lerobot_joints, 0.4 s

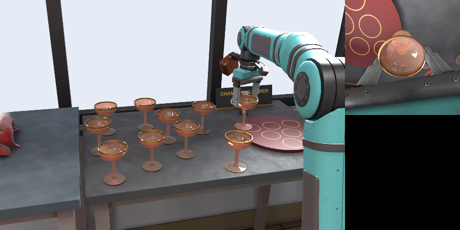R joints 33 12 83 0 84 -33, 673 -389 157, 0 0 -100, 0 100 0, 85. Camera -122 536 600, 74 -55 -39, -59 -80 1
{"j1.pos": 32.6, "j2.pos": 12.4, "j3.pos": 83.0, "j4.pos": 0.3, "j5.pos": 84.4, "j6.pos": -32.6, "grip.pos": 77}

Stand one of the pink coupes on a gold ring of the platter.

{"j1.pos": 40.1, "j2.pos": 17.8, "j3.pos": 74.0, "j4.pos": 0.1, "j5.pos": 88.1, "j6.pos": -40.1, "grip.pos": 73}
